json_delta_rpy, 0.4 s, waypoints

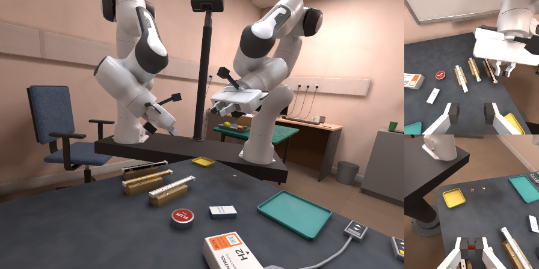R 451 18 143, -32 69 -65, 82 54 17, 9. L 462 163 229, 51 -66 -56, -80 -60 -3, 34. Camera 1067 206 291, -96 -14 -23, -16 98 10

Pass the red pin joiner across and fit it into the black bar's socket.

{"right": {"position": {"x": -14.2, "y": 6.9, "z": -28.8}, "rotation": {"roll": -15.4, "pitch": -9.0, "yaw": 4.1}, "grip": 0.00}, "left": {"position": {"x": 1.0, "y": 12.5, "z": 2.9}, "rotation": {"roll": 6.7, "pitch": 3.6, "yaw": 2.1}, "grip": 0.46}}
